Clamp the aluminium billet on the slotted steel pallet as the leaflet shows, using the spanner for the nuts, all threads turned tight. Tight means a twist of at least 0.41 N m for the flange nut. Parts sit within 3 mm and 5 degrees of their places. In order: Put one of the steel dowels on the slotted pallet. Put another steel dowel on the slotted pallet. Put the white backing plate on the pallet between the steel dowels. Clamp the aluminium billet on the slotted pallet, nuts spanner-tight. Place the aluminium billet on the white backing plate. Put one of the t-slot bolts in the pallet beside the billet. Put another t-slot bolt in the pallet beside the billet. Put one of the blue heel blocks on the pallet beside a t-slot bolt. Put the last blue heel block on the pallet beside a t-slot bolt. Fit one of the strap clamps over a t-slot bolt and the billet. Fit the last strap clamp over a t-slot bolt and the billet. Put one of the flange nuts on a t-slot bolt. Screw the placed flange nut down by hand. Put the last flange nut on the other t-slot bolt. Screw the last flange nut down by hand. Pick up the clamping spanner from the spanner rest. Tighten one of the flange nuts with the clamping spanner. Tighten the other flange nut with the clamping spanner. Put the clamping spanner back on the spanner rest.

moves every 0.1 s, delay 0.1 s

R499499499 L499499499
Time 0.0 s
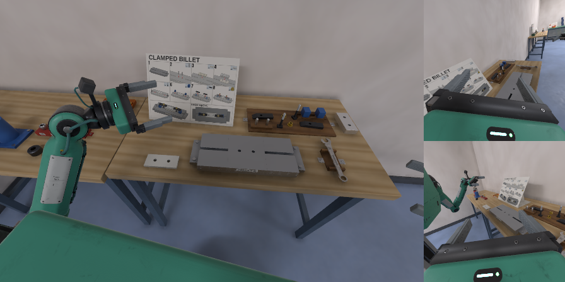C548 R605585297415509552552500585110e618639206 L467574353587508550544536418110e387636271 E513549

R500497499 L499497499
R500491499e500491500 L500491499e500492501
R500483499e499483500 L500483499e501483500
R499477498e500478501 L500476498e500478501
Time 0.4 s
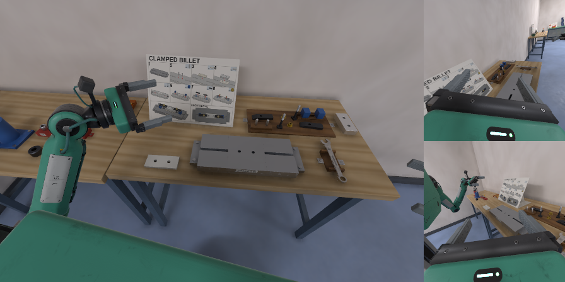C548 R605584297415509552552500585110e618640206 L467573353587508550544536418110e386637272 E513549

R499473498e503477502 L499473498e498476505
R499475499e503478502 L499476499e499478503
R500478500e501479501 L499479500e500480501
R500480499e500480500 L500480499e501480500
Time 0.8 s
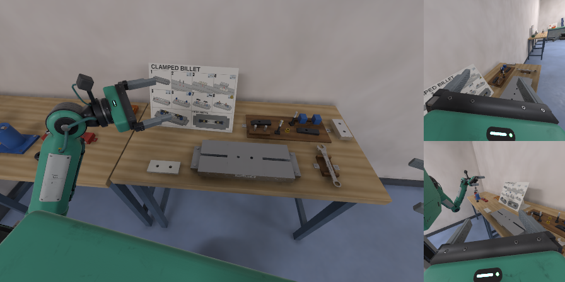C548 R605583297415509552552500585110e619639207 L467572353587508550544536418110e386636273 E513549

R499480499e500480500 L500480498e501480500
R499480499e500480500 L500480498e501481500
R500483499e498481500 L499483499e501482497
R500490499e496487499 L499490499e502487495
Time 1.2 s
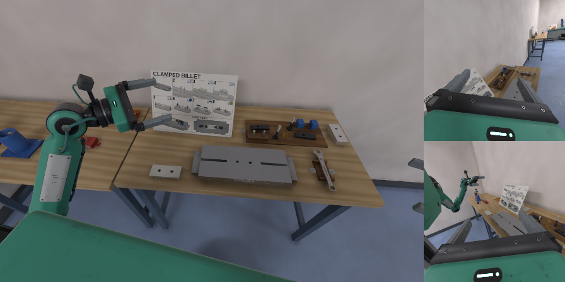C548 R605584297415509552552500585110e618638206 L467573353587508549544536418110e386636272 E513549

hold
hold
hold
hold
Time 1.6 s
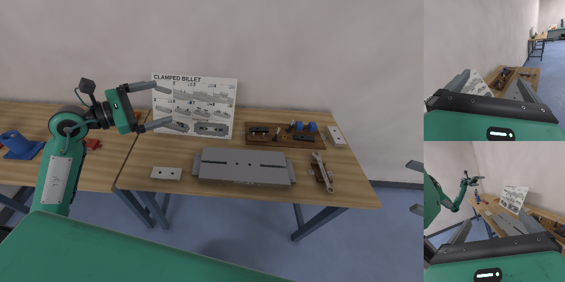C548 R605585297415509552552500585110e618639206 L467574353587508550544536418110e387636271 E513549

hold
B504499502
B515498508
B529496516
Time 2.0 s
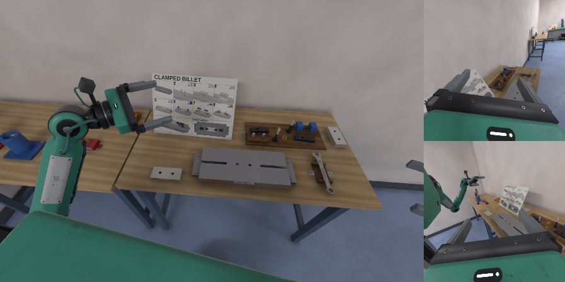C548 R606584297415509552552500585110e618639206 L467574353587507550544536418110e387636272 E513549

B541495523
B549494528
B553494530
B552494529
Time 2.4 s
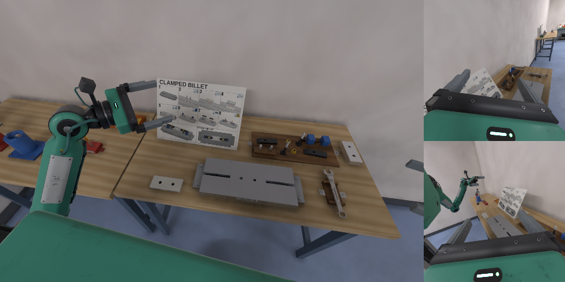C548 R605585297415509552552500585110e616639202 L467574353587508550544536418110e386636270 E513549

B546494526
L498498496 B537495521
B524497514
B510499506
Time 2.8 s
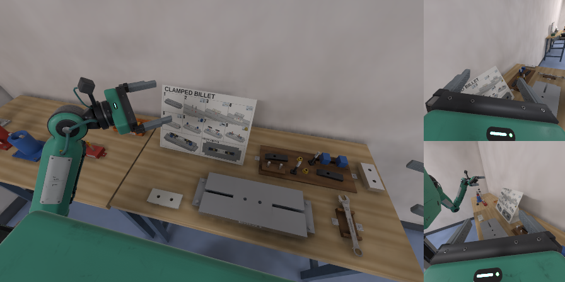C549 R605585296415509552552500585110e617639204 L467574352587508549544536418110e386636269 E513549

hold
hold
hold
hold
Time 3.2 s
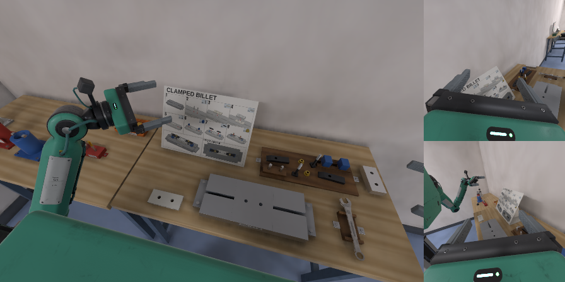C548 R605584297415509552552500585110e618639207 L467573353587507550544536418110e387636272 E513549

hold
hold
hold
hold
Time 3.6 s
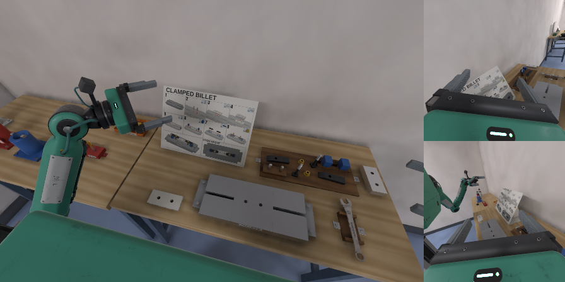C548 R605584297415509552552500585110e618639206 L467574353587508550544536418110e387636271 E513549

hold
E498500
E482503
E457508
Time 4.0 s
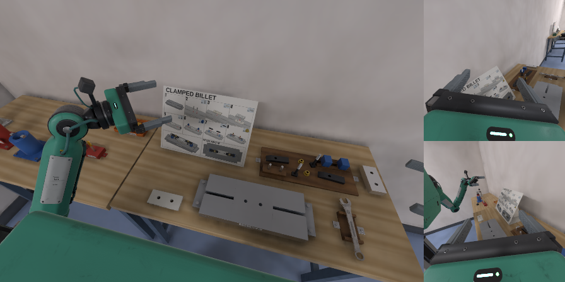C548 R605585298415509552552500586110e618639207 L466574353586508550544536418110e386636271 E513549

E436513
E435513
E455509
hold
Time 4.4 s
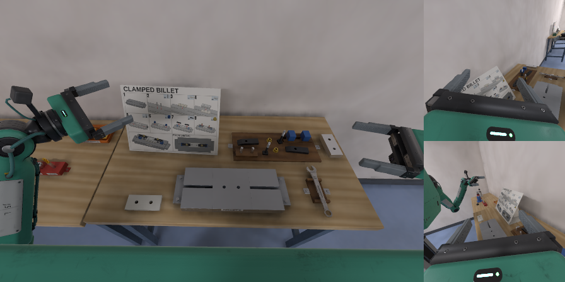C551 R584584323404509527527500596110e620638239 L436573340570508571564536433110e380635240 E498552

hold
hold
hold
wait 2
R492506505498502497500
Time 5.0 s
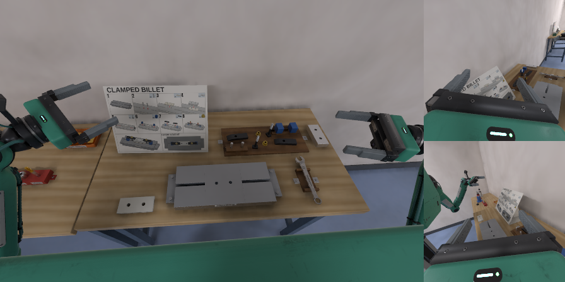C552 R581583326403509525525500597110e620638243 L433573338568508573566536434110e380635236 E496552

R482514513496503493500
R472521520495505490500
R465528526493507487460
R462534529492508485460
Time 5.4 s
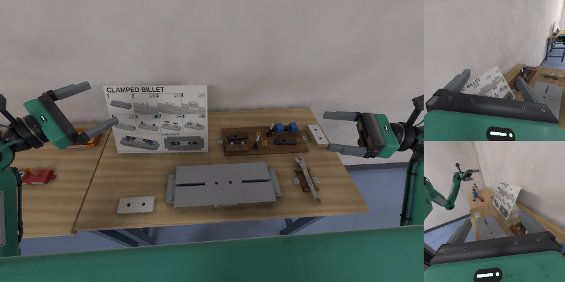C552 R574589331406519528529503596110e621637244 L433573338568508573566536434110e380635236 E496552

R461538530492509484460e504496519
R463541529492510484460e500497524
R464543528491509484468e497499528
R465544527491509483500e491501532
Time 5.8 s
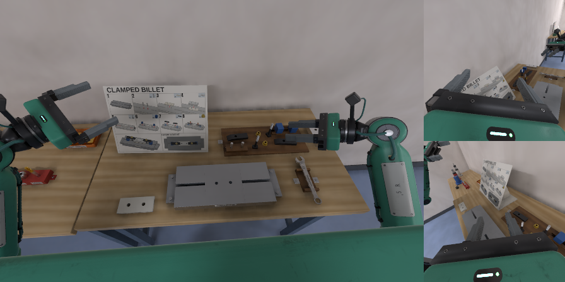C552 R557606344417544535542506591040e623635252 L433573338568508573566536434110e380635236 E496552

R466545526491509483500e485503534
R467546525492509484500e479506534
R469547524492509484500e473508534
R471549523491509483500e469507533
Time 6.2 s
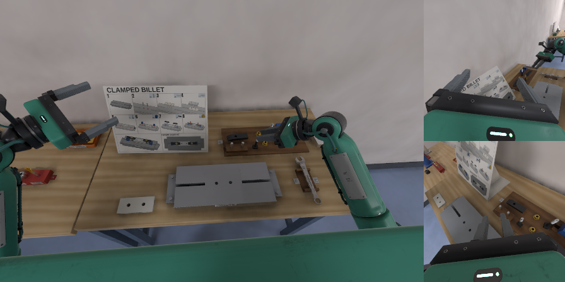C552 R542626356436567538555506584028e617636266 L433573338568508573566536434110e380635236 E496552

R472548521491509484500e467506531
R476541518493508487500e469505525
R482533514495506490500e474504519
R488523509497503494500
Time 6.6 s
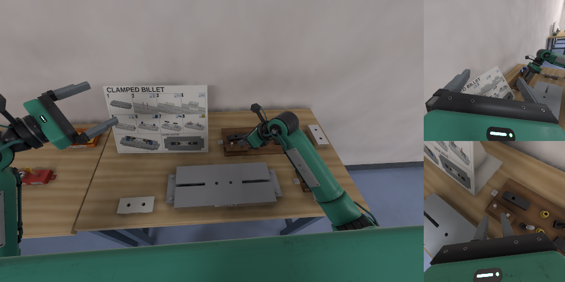C552 R530647366457584535566502575028e603639278 L433573338568508573566536434110e380635236 E496552

R493515505499501497500
R498507502
hold
hold
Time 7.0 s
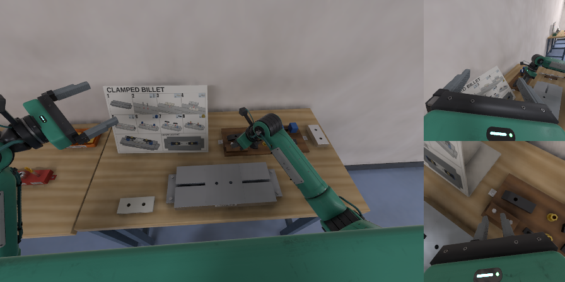C552 R526654369464587534568500574028e599640281 L433573338568508573566536434110e380635236 E496552

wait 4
R501498498
hold
hold
hold
R497506503
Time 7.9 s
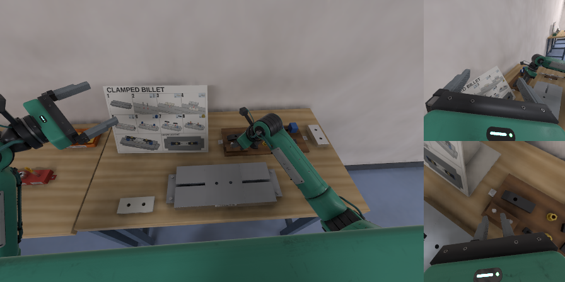C552 R526654369464587534568500574028e599640281 L433573338568508573566536434110e380635236 E496552

R493512506501501501500
R492515507
R493515506
R495511504
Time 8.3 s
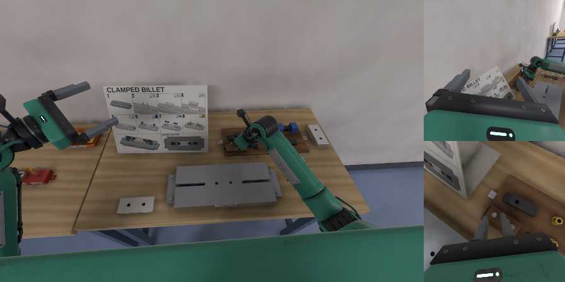C552 R523659372463586534568500573028e596641281 L433573338568508573566536434110e380635236 E496552

R498507502
R499503501
hold
hold
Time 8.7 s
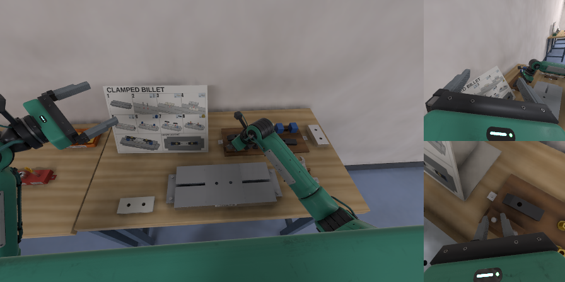C552 R522662373463586535568500573028e595641281 L433573338568508573566536434110e380635236 E496552

R501499499500500500472
hold
hold
hold
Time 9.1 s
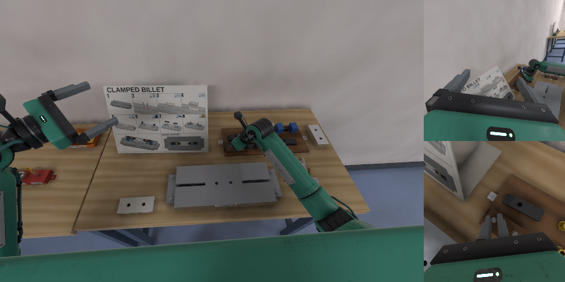C552 R522662373463586534568500573011e595641281 L433573338568508573566536434110e380635236 E496552

hold
hold
R501489499
R501480498e498498506
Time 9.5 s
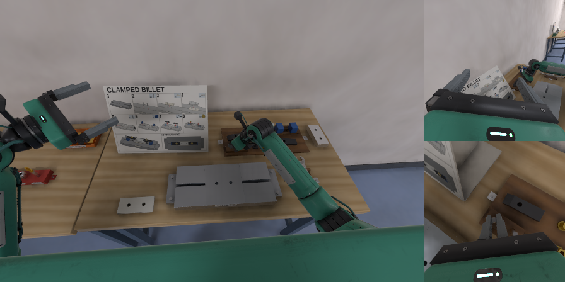C552 R522662373463586534568500573011e595641281 L433573338568508573566536434110e380635236 E496552

R500476493500499500500
R498476485500497500500
R497478470500495500500
R496482455500493500500
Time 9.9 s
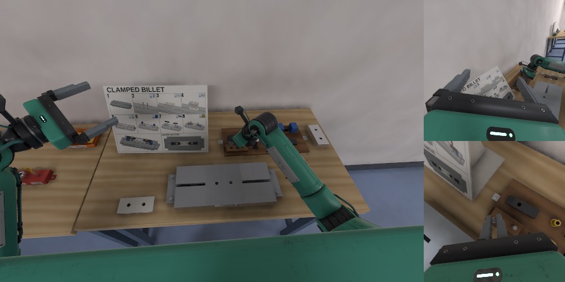C552 R521652368462586534566499575011e596640283 L433573338568508573566536434110e380635236 E496552

R495487446500491500500e513504478
R495491443499490500500e512505475
R495497444499490500500e513504473
R495503446499491500500e514503471
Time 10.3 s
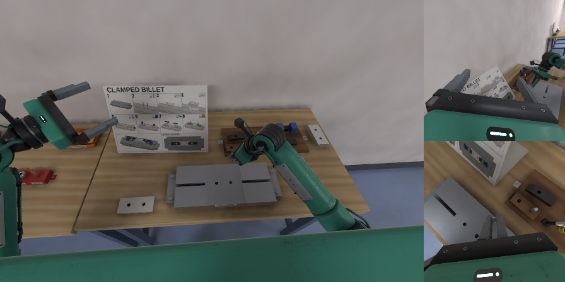C552 R519647345459586529556499583011e602642274 L433573338568508573566536434110e380635236 E496552

R496509455500493500500e512502473
R497512467500494500500e509502478
R498512481
R500510493
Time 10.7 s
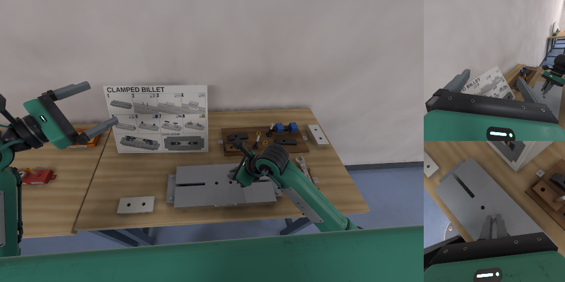C552 R518651328456586524547499588011e607643262 L433573338568508573566536434110e380635236 E496552

R501506498
hold
hold
hold
hold
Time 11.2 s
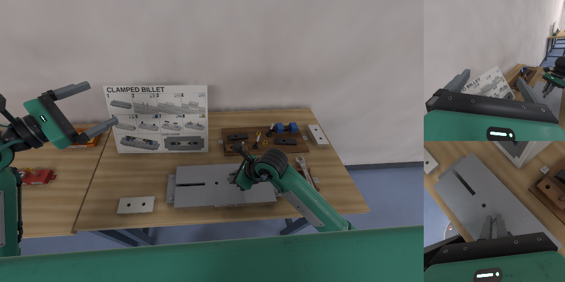C552 R518653327456587524547500588011e608643260 L433573338568508573566536434110e380635236 E496552

R501500499
R501502500
R501504500500499500500
R501505499
R501505499
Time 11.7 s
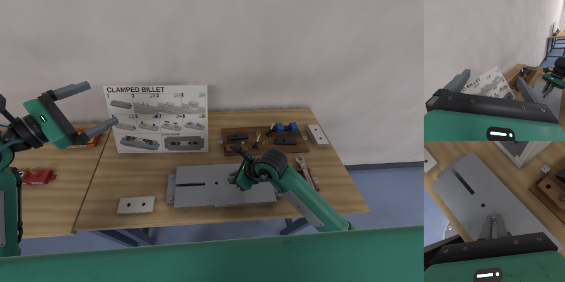C552 R518655327456587523546500589011e608643259 L433573338568508573566536434110e380635236 E496552

R501505499
R501505499
R501505499
R501505499
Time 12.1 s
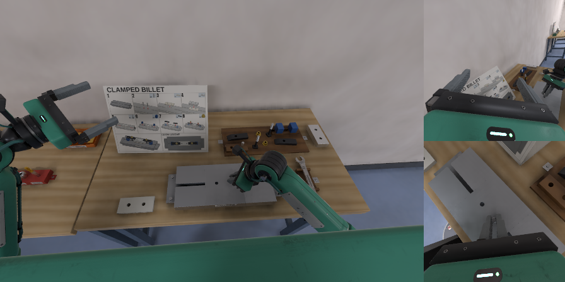C552 R518657327456587523546500589011e609643258 L433573338568508573566536434110e380635236 E496552

R500505499
R500505499
R501504499
R501504499
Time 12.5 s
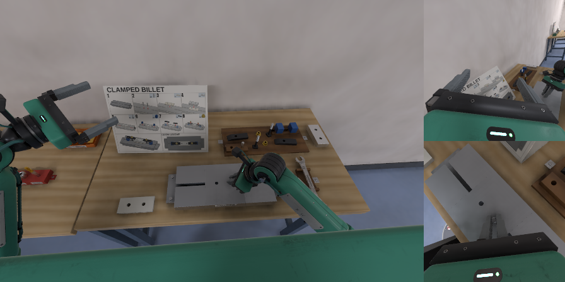C552 R518660327456587523546500589011e609643257 L433573338568508573566536434110e380635236 E496552

R501503499
hold
hold
R501499500500500500500
hold
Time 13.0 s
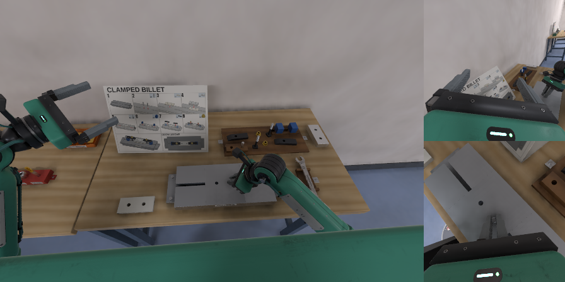C552 R518660328455586524546499589011e610643257 L433573338568508573566536434110e380635236 E496552

hold
hold
R500500499500500500512
hold
